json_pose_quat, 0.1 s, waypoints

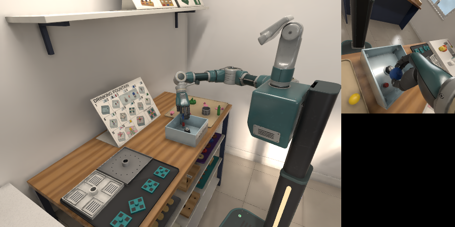R 501 38 991, -1 -1 -100, -75 66 0, 34, tips 15 22 124, 23 72 125, 6 71 125, -10 42 56, -22 42 51. Base. Camera -138 830 1565, 61 -63 -48, -73 -68 -3
{"arm": {"position": [0.501, 0.038, 0.991], "rotation": [0.004, 0.414, -0.910, 0.002], "gripper": 0.034, "thumb": [0.015, 0.022, 0.124], "index": [0.023, 0.072, 0.125], "middle": [0.006, 0.071, 0.125], "ring": [-0.010, 0.042, 0.056], "little": [-0.022, 0.042, 0.051]}, "base": [0.000, 0.000, 0.000]}

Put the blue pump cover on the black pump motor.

{"arm": {"position": [0.487, 0.048, 0.984], "rotation": [0.009, 0.488, -0.873, 0.006], "gripper": 0.019, "thumb": [0.015, 0.030, 0.123], "index": [0.023, 0.068, 0.125], "middle": [0.006, 0.069, 0.124], "ring": [-0.011, 0.042, 0.056]}}
